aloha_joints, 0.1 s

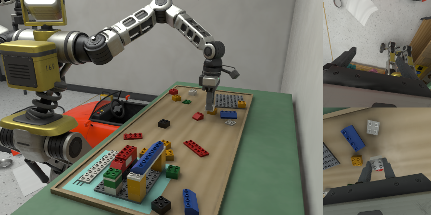R joints 125 32 99 96 60 61 -29, 141 -632 891, 0 0 -100, -100 -2 0, 30. L joints 14 113 12 118 123 -101 31, 288 364 1073, 0 0 -100, 0 -100 0, 110. Torso joints 339. Base. Camera -844 -800 1272, 87 32 -37, 35 -94 0
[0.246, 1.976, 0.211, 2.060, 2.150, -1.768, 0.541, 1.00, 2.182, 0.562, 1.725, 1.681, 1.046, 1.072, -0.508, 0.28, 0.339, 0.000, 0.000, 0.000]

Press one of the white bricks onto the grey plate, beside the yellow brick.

[0.246, 1.976, 0.211, 2.059, 2.150, -1.768, 0.541, 1.00, 2.119, 0.536, 1.796, 1.542, 1.032, 1.123, -0.385, 0.00, 0.339, 0.000, 0.000, 0.000]
